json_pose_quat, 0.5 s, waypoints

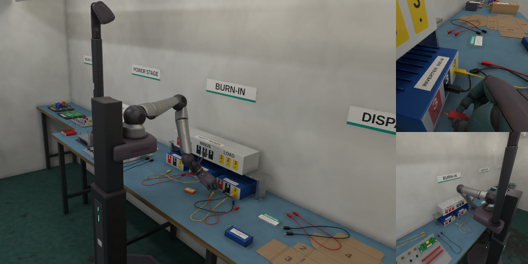R 460 -238 36, 55 -4 -83, -7 -100 0, 1, tips 15 35 124, 16 57 125, 7 45 63, -10 43 56, -22 42 51. Base. Camera -786 -1359 887, 66 69 -29, 73 -68 5
{"arm": {"position": [0.460, -0.238, 0.036], "rotation": [0.010, 0.957, -0.031, 0.289], "gripper": 0.001, "thumb": [0.015, 0.035, 0.124], "index": [0.016, 0.057, 0.125], "middle": [0.007, 0.045, 0.063], "ring": [-0.010, 0.043, 0.056], "little": [-0.022, 0.042, 0.051]}, "base": [0.000, 0.000, 0.000]}

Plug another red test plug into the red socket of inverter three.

{"arm": {"position": [0.470, -0.239, 0.036], "rotation": [0.009, 0.958, -0.036, 0.285], "gripper": 0.000, "thumb": [0.018, 0.051, 0.118], "index": [0.019, 0.041, 0.119], "ring": [-0.011, 0.043, 0.055], "little": [-0.021, 0.041, 0.051]}}
